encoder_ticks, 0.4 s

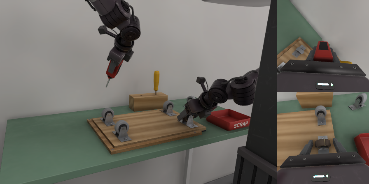R joints 4 23 -90 85 57 -38 -143, 316 -23 51, 71 9 -70, 13 -99 0, 70. L joints 88 68 -142 126 10 -55 -30, 443 261 245, 71 7 -71, 58 -63 52, 42. Torso joints 946. Base. Camera -422 479 371, 91 -34 -25, -34 -94 4
2098,2304,1019,3010,2698,1614,422,70,3052,2827,432,3484,2158,1419,1710,42,946,0,0,2048

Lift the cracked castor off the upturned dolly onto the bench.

2098,2301,1017,3007,2705,1614,416,30,3052,2828,430,3486,2162,1418,1707,32,946,0,0,2048
